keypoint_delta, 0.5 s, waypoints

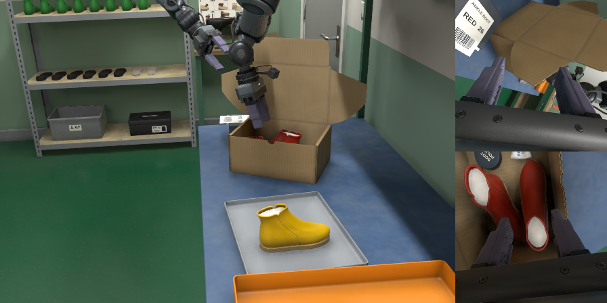R 83 494 1380, 27 96 -12, -40 0 -92, 53. L -32 372 1683, 57 54 -62, 36 -84 -40, 68. Base. Camera 653, -1 39 92, 100 4 0

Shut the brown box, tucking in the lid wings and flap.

R519483490517488565579475471 L519488483475519487476512502 B500500500
